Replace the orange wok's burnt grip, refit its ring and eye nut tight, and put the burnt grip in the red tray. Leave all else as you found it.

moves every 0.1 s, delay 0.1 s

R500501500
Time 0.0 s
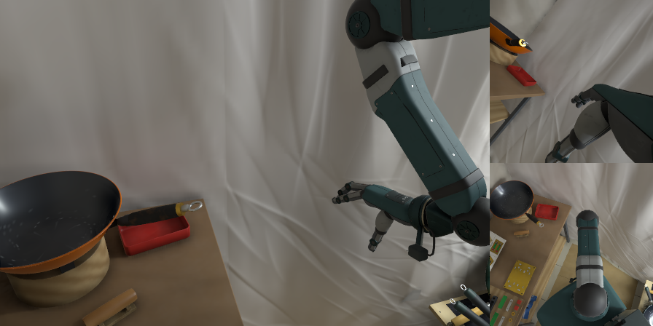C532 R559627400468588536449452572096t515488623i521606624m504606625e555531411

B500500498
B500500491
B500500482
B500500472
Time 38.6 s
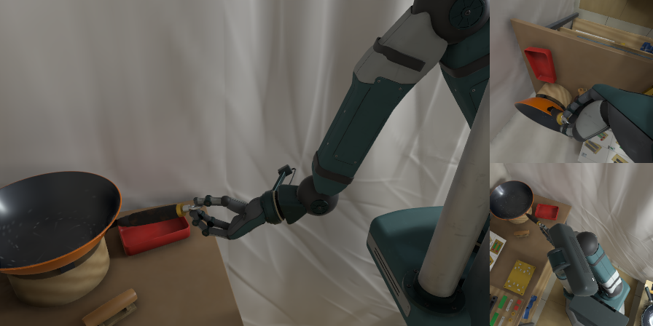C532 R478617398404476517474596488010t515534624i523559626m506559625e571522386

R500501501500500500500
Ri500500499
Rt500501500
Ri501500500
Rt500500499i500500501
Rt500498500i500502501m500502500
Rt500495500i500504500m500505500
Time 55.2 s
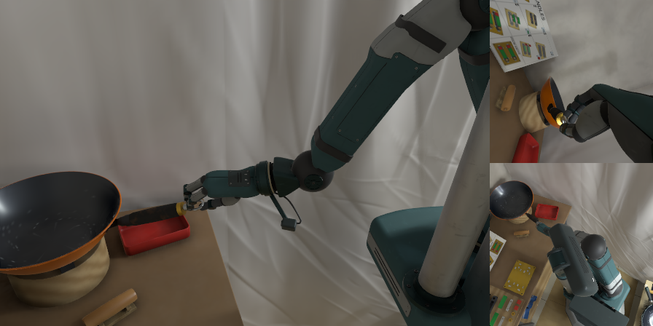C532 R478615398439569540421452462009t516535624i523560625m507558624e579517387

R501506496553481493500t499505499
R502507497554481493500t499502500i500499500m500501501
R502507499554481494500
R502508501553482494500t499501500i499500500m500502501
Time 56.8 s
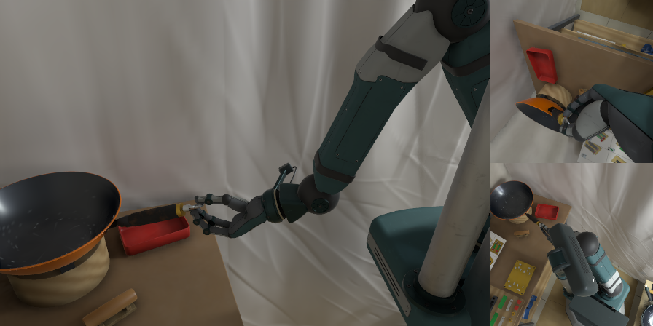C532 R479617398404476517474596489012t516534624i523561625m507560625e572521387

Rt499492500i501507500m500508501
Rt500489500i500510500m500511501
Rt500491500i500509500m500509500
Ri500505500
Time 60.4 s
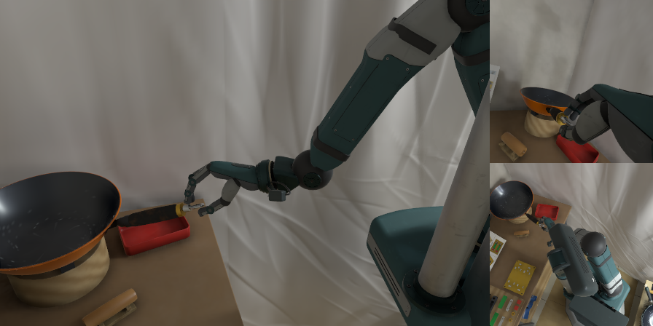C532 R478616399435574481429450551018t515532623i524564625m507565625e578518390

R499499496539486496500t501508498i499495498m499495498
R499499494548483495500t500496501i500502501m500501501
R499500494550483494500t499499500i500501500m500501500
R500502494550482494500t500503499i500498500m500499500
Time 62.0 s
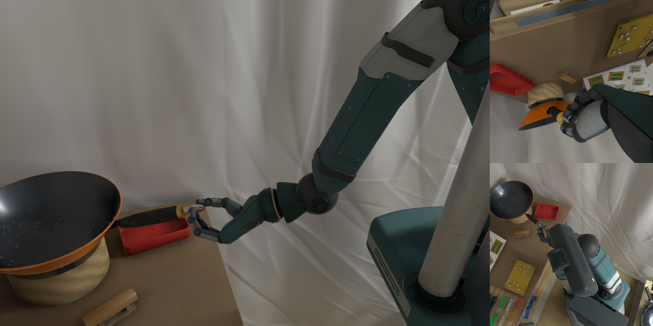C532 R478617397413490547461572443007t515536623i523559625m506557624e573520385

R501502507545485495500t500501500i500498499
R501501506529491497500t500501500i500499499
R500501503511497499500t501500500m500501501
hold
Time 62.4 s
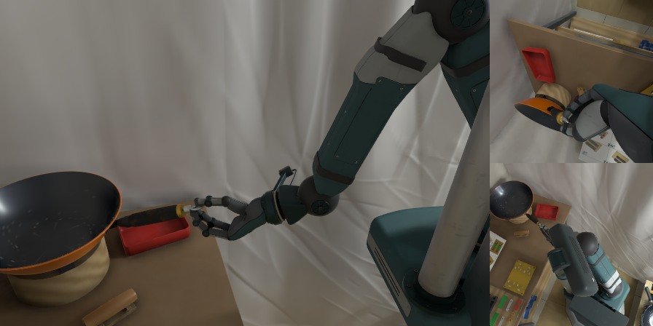C532 R479617398405476517473596487009t515535624i524559625m506558624e571522386

R500501501t500499500i499500500m500501500
Ri500501500
Rm500501500
Ri501500500
Ri500499500m500499500
Rt500498500i500502500m500502500
Rt500496500i500504500m500504500
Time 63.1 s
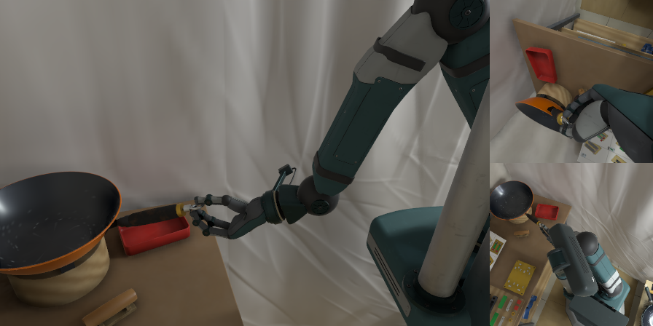C532 R479617398404476517473596489011t516533624i524559625m506559625e571522386

Rt500490500i500511500m500511500
Rt500490500i500510500m500511500
Rt500493500i500508500
hold
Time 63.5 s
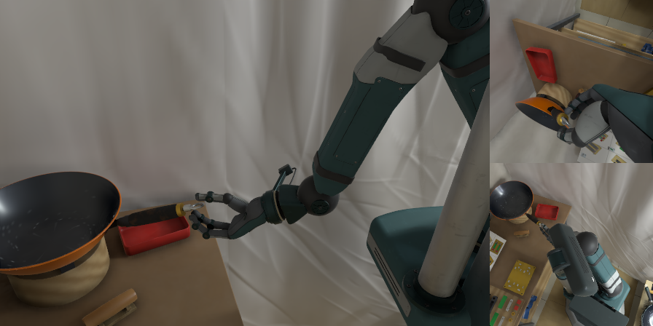C532 R479617398404476517473596488032t515523624i524570625m506570625e571522386

hold
hold
R501501498489504501500
R501500496469511504500
R500498494454516505500
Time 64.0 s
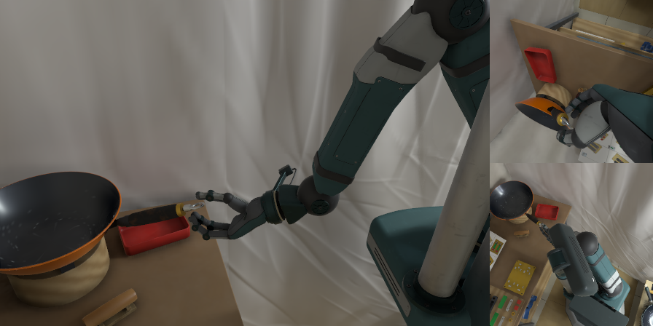C532 R479617398405476520473595483035t515522624i524572625m506572625e571521386

R499497494449517506500
R499497496448518506500
R499496497447518506500
R498495497447518506500
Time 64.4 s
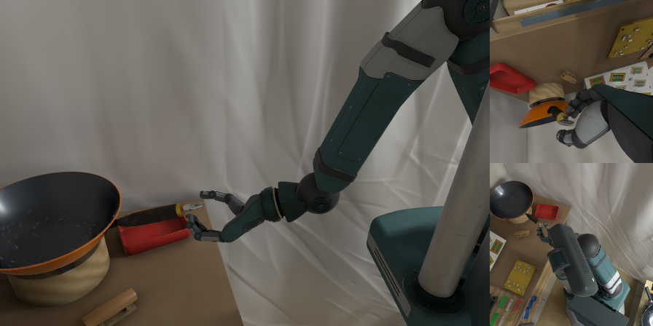C532 R479617398416496554455561434035t515522624i524572625m506572625e574520385

R498495498447518506500
R498496499447518506500
R498496501447518506500
R499496502447518506500
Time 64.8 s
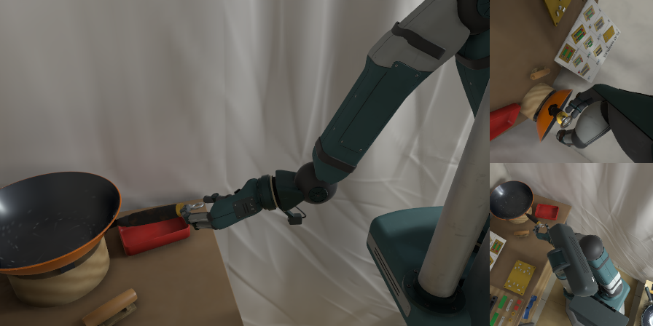C532 R479616397431537562433498426035t515522624i524572625m506572625e578518385

R499497503447518506500
R499498504447518506500
R499499506447518506500
R500500506446519506500
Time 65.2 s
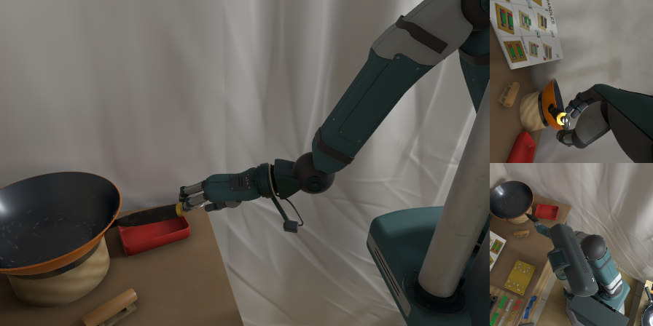C532 R479615398440572535420448470035t515522624i524572625m506572625e580517387

R501501506446519506500
R501502505459514505500
R500502503480507503500
hold
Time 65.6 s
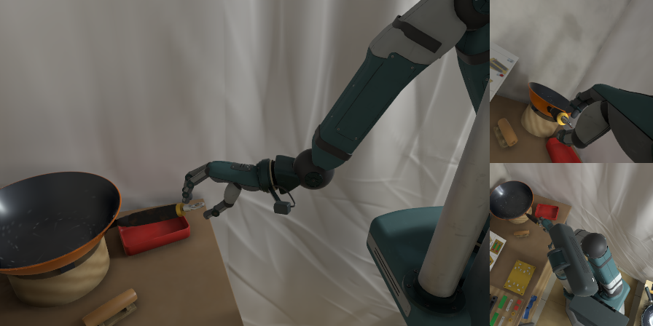C532 R478615398438578494425442532035t515522624i524572625m506572625e579517389

hold
hold
R500500501498501500500t500512500i500489500m500489500
R500500501496501500500
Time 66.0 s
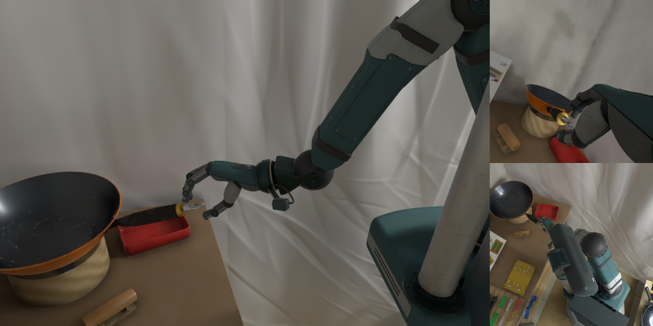C532 R478616398437577491426443536035t515522624i524572625m506572625e579518389

R500501500497501500500t500505500i500495500m500495500
Rt500505499i499499500m500499500
Rt500502500i500497500m500497500
R500501500504499500500t500503500i500498500m500498500
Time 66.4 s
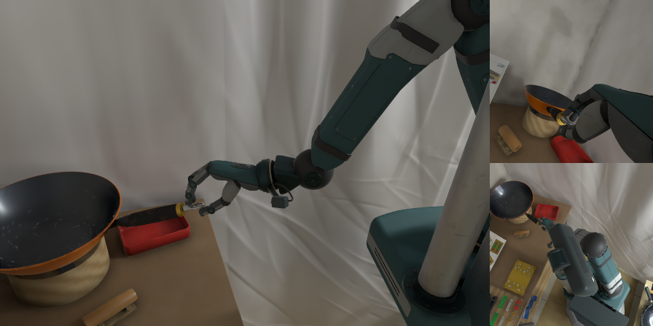C532 R478615398437577489426445539016t515532624i524563625m506563625e579518389

R500500498522492498500t500506498i500496499m500496499
R500499495542486495500t500501500i500499500m500499500
R500500494552482494500t500504499i500498499m500498499
R500502493554481494500t500507498i499496499m500497499
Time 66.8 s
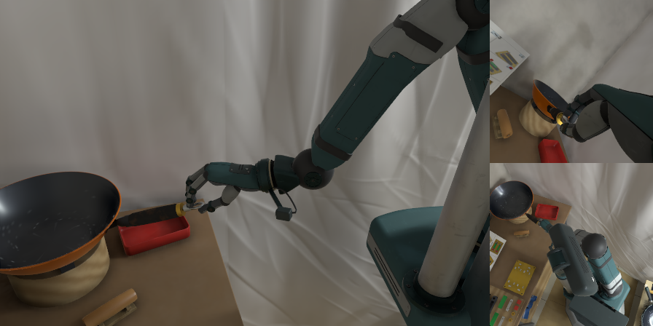C532 R478615398440579513421439504011t516534624i524561625m506560625e579517388

R500503493554481494500
R501504494554481494500t500506498
R501505495554481494500t500504499i500498500
R502507496554481494500
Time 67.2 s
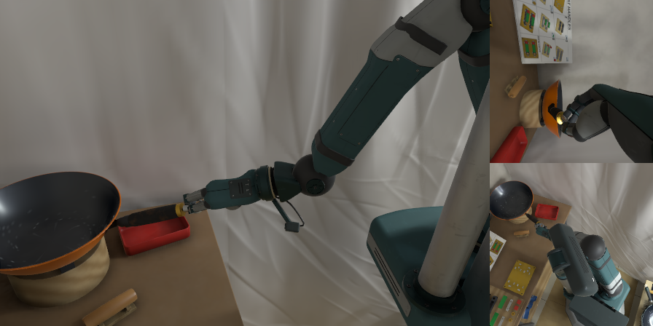C532 R478615397436557552425469442007t516536623i523559625m506558624e579517386

R502507497553481493500t500503499m500501500
R502507499553482493500t499502500i500499500m500501501
R502507501553482494500t499501500m500502501
R502508503553482494500t499500500
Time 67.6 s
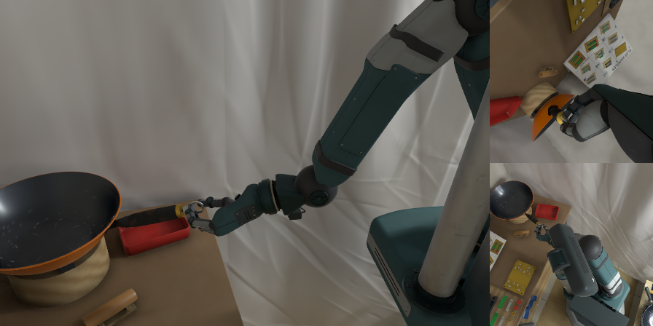C532 R479616397423515562445532423008t515536624i524560625m506558624e577518385

R502506504553482494500i500500499
R502505506553482494500t500499500i500501500
R502504507552482494500m500501500
R502503507549484495500t500501499
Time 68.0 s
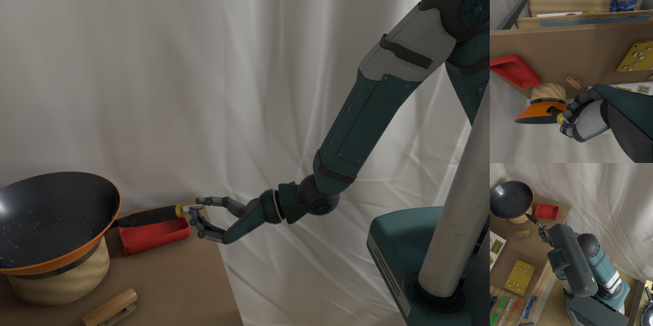C532 R479617397409482536467585458011t515534624i524560625m506559625e573520385

R501502506531490497500t500503499i500499500
Rt500504499m500499500
R500500501502500500500i500498499
R501500501500500500500
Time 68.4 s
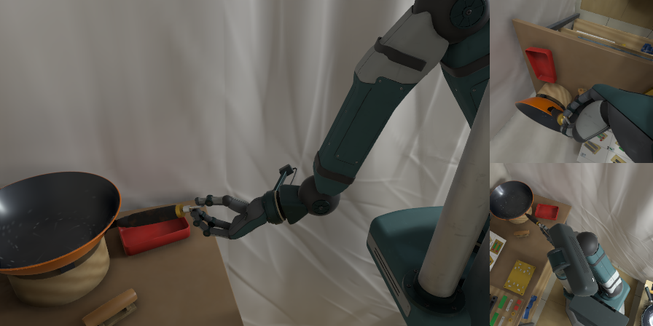C532 R479617398404476517473596488011t515534624i524561626m506560625e571521386

Rt500502500
R500501500t500501500i500499500
Rt500498500i500501500m500502500
Rt500496500i500504500m500504500
Rt500494500i500506500m500506500
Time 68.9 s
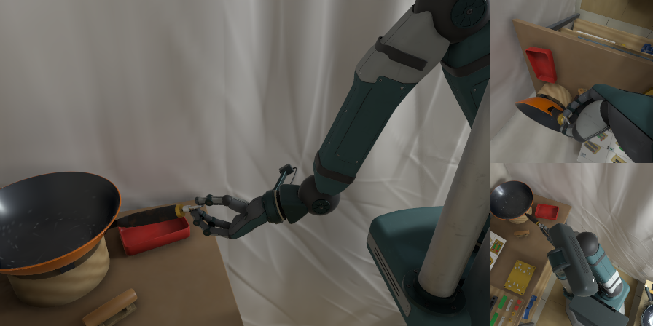C532 R479617398404476517474596488012t515534624i524562625m506560625e571521386

Rt500489500i500510500m500511500
hold
hold
Ri500501500
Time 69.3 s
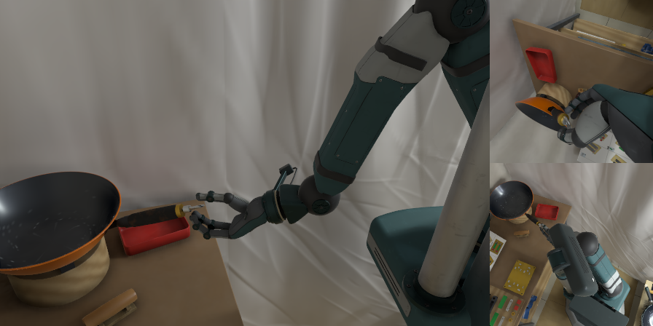C532 R479617398404476517474596488033t515523624i524572625m506571625e571521386

hold
R500501500497501500500
R500501497480507502500
R499500493462512505500
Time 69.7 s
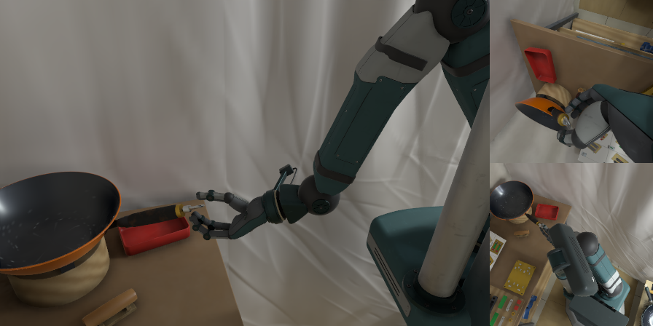C532 R479617398405476520473595484035t515522624i524572625m506572625e572521386

R498498493454516506500
R498497495452516505500
R499497496451517505500
R499496496451517505500
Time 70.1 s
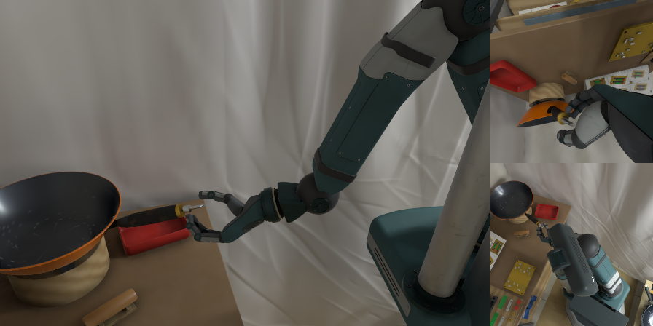C532 R479617397415494552457564436035t515522624i524572625m506572625e574520385

R498496497451517505500
R498496498451517506500
R498496500450517506500
R499496501450517505500
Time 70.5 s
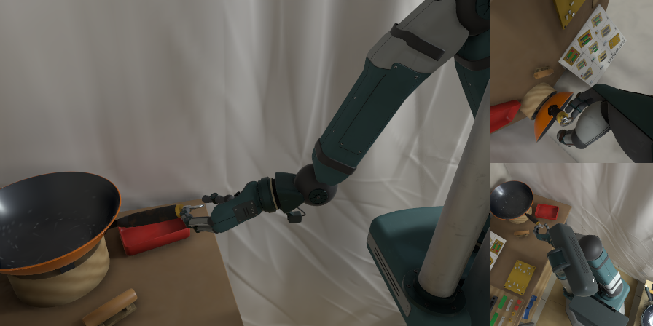C532 R478616397429532563436506424035t515522624i524572625m506572625e577518385

R499497502450517505500
R499497503450517506500
R499498504450517506500
R500499505450517505500
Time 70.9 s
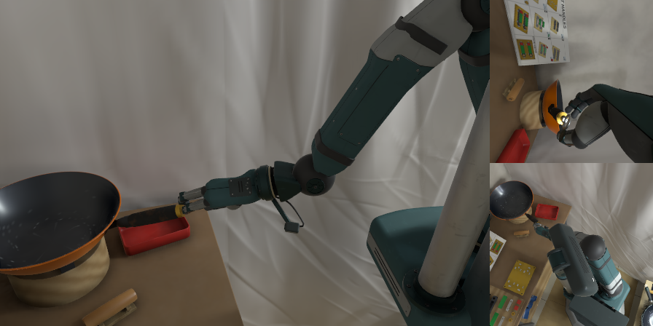C532 R478615397439567542422454458035t515522624i524572625m506572625e579517386

R500499505450517505500
R500500506450517506500
R500501506450517506500
R501503505453516505500
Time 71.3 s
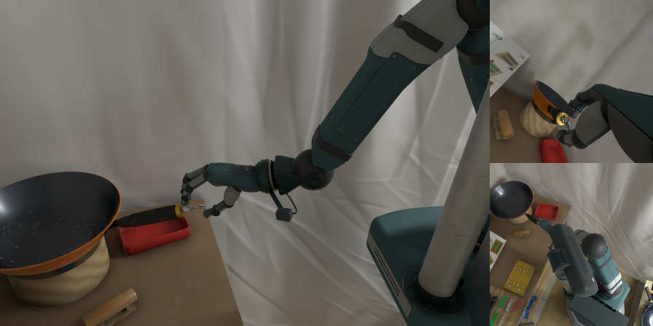C532 R478615398439579501423440521035t515522624i524572625m506572625e579517388

R501502504470510503500
hold
hold
R500501501500500500500
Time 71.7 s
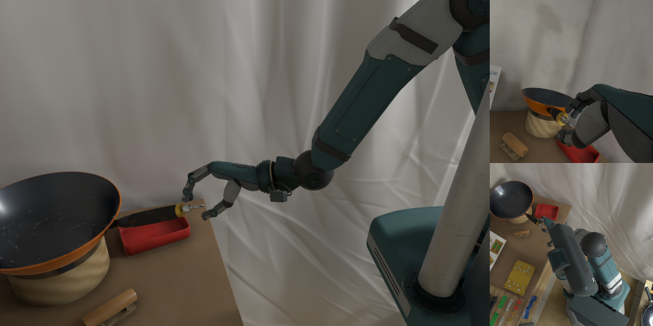C532 R478615398435573481429450550035t515522624i524572625m506572625e578518389

hold
hold
R500502500497501501500t500505500i500494500m500495500
R500502501495502501500t500511500i500488500m500489500
R500502501496501500500m500489500
